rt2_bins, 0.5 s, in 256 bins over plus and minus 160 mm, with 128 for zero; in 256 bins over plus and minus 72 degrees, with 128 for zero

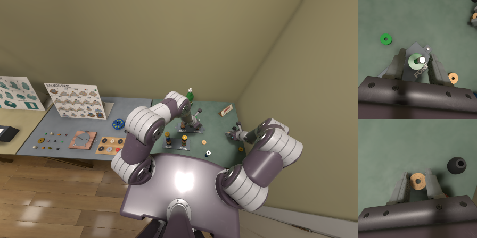R 483 -312 21, 47 33 -82, 58 -82 1, 33. L 486 -56 99, 41 -40 -82, -70 -71 0, 47. Base. Camera 11 10 915, 51 10 -86, 18 -98 0

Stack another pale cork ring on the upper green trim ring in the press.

0 125 178 174 128 129 128 182 110 162 181 128 128 128 129 128 128 128
